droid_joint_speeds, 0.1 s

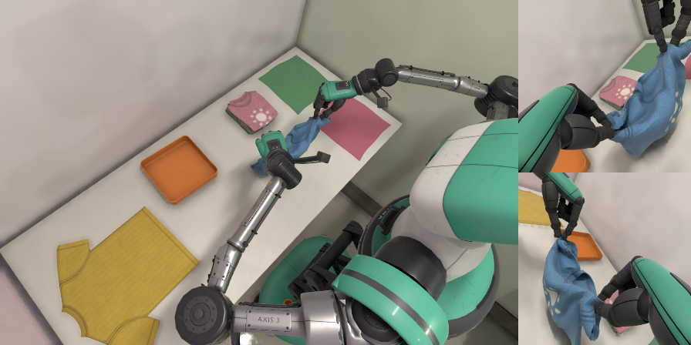R joints 32 84 -29 127 96 -42 -5, 433 -197 255, 8 25 -97, 73 65 23, 0, tips 15 39 125, 16 55 126, 6 45 63, -10 43 56, -22 42 51. L joints 77 48 -80 127 44 -56 59, 441 -12 235, 10 -26 -96, -84 49 -22, 0, tips 15 -44 125, 16 -57 126, 7 -45 63, -10 -43 56, -22 -42 51. Torso joints 277. Base. Camera 204 410 992, 26 -39 -88, -71 -69 10

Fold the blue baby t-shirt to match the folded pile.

[0.25, -0.28, 0.07, -0.12, -0.13, -0.33, 0.15, 1.00, 0.000, 0.000, 0.000, 0.000, 0.000, 0.000, 0.000, 0.000, 0.000, 0.000, 0.000, 0.000, 0.000, 0.000, 0.000, 0.10, 0.03, 0.10, -0.07, 0.22, 0.04, -0.14, 1.00, 0.000, 0.000, 0.000, 0.000, 0.000, 0.000, 0.000, 0.000, 0.000, 0.000, 0.000, 0.000, 0.000, 0.000, 0.000, 0.000, 0.000, 0.000, 0.00]
